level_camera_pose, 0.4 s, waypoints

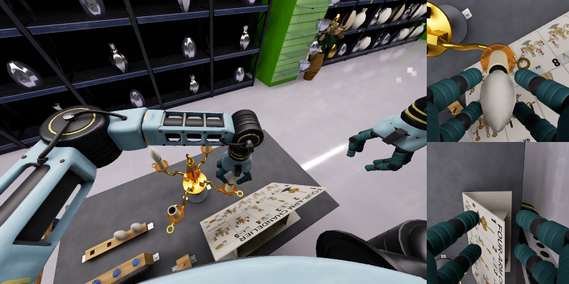R 421 335 223, 0 100 0, 44 0 -90, 33, tips 18 -25 131, 19 24 131, -19 24 131, -19 -24 131. L 63 447 223, -3 100 0, 100 3 -7, 28, tips 18 22 131, 19 -22 131, -19 -22 131, -19 22 131. Base. Head -10 50. Camera 734, 0 77 64, 100 0 0
R605584306500600500544500410033t500500500i500500500m500500500r500500500 L516612306497600500600503493028t500500500i500500500m500500500r500500500 B500500500 E500500

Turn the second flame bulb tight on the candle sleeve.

Ri500501500 L516612306498600500562502578028
